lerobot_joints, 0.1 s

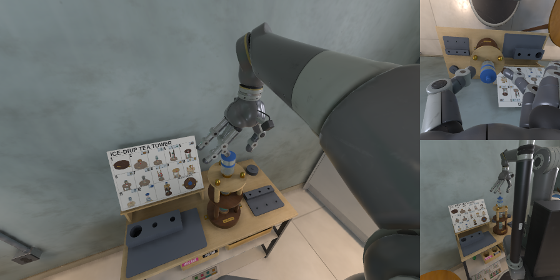R joints 0 -8 14 92 -35 118 -141, 418 116 501, -1 4 -100, -43 90 4, 60, tips 0 -43 176, 30 121 160, 0 40 179, -30 125 157. Torso joints 645. Base. Camera 27 167 811, 81 9 -58, 12 -99 0
{"j1.pos": 0.0, "j2.pos": -7.8, "j3.pos": 13.9, "j4.pos": 91.8, "j5.pos": -35.3, "j6.pos": 117.8, "j7.pos": -141.1, "grip.pos": 39, "thumb_x.pos": 0.0, "thumb_y.pos": -43.0, "thumb_z.pos": 175.7, "index_x.pos": 30.3, "index_y.pos": 121.0, "index_z.pos": 160.3, "middle_x.pos": 0.0, "middle_y.pos": 40.2, "middle_z.pos": 178.5, "ring_x.pos": -30.3, "ring_y.pos": 124.6, "ring_z.pos": 157.0, "t1.pos": 644.9, "forward.pos": 0.0, "left.pos": 0.0, "turn_left.pos": 0.0}

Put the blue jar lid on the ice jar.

{"j1.pos": 0.3, "j2.pos": -12.1, "j3.pos": 12.6, "j4.pos": 95.1, "j5.pos": -36.4, "j6.pos": 120.3, "j7.pos": -144.3, "grip.pos": 40, "thumb_x.pos": 0.0, "thumb_y.pos": -43.0, "thumb_z.pos": 175.6, "index_x.pos": 30.3, "index_y.pos": 125.5, "index_z.pos": 155.9, "middle_x.pos": 0.0, "middle_y.pos": 40.3, "middle_z.pos": 178.4, "ring_x.pos": -30.3, "ring_y.pos": 124.0, "ring_z.pos": 157.2, "t1.pos": 644.9, "forward.pos": 0.0, "left.pos": 0.0, "turn_left.pos": 0.0}
